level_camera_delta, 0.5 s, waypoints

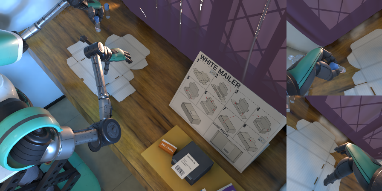R -127 1090 882, 0 100 0, 74 0 68, 96, tips 15 -12 123, 21 106 124, 4 106 125, -13 107 122, -28 104 102. L -232 1054 1142, -1 100 0, -68 -1 -73, 16, tips 15 -31 125, 21 -62 125, 4 -62 125, -12 -57 122, -28 -59 109. Base. Camera 1185, 0 84 55, 100 0 0

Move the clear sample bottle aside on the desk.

R501501500t500500500 L500500500500500500485t500490497i500506498m500505498r500500500 B504521507
